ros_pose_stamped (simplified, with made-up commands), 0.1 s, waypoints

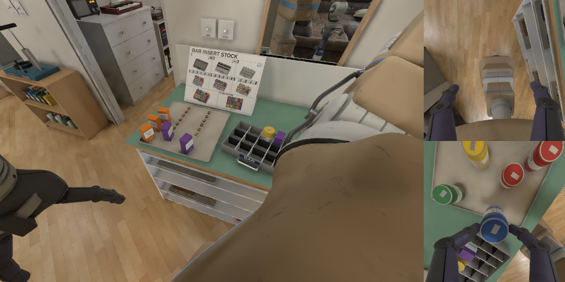R -3 -675 161, 0 -1 -100, -68 73 0, 47, tips 0 -32 146, 0 32 146. L 282 25 311, 0 0 -100, 0 -100 0, 126, tips 0 75 146, 0 -74 147. Base. Head -50 48. Camera 69 -64 609, 43 -51 -75, -77 -64 0
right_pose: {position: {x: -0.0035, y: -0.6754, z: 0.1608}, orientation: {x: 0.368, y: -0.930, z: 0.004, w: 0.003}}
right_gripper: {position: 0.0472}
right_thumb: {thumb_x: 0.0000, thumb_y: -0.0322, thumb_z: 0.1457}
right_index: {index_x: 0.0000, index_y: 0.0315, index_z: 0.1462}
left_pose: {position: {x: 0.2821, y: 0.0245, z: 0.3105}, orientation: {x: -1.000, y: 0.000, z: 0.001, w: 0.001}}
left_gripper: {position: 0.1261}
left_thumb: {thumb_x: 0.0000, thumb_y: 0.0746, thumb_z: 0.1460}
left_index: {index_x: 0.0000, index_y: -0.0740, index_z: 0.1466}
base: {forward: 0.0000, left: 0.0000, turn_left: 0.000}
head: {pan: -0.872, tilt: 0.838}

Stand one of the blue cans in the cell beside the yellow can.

right_pose: {position: {x: 0.0601, y: -0.6642, z: 0.1916}, orientation: {x: 0.368, y: -0.930, z: 0.001, w: 0.001}}
right_gripper: {position: 0.0332}
right_thumb: {thumb_x: 0.0000, thumb_y: -0.0196, thumb_z: 0.1427}
right_index: {index_x: 0.0000, index_y: 0.0132, index_z: 0.1415}
left_pose: {position: {x: 0.2824, y: 0.0242, z: 0.3105}, orientation: {x: -1.000, y: 0.000, z: 0.001, w: 0.000}}
base: {forward: -0.0009, left: -0.0002, turn_left: 0.000}
